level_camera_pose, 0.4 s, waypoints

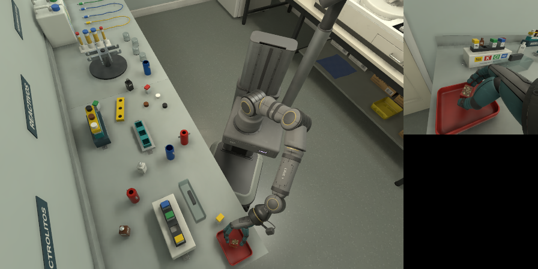R 161 988 164, -15 75 -64, -97 1 24, 40, tips 13 13 105, 18 66 105, 3 66 106. Base. Camera 1041, 3 84 55, 100 -4 0
R540747291485575436403501524040t500500500i500500500m500500500 B500500500

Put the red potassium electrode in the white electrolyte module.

R538726296481575437404501529042t500499500i500501500m500501500
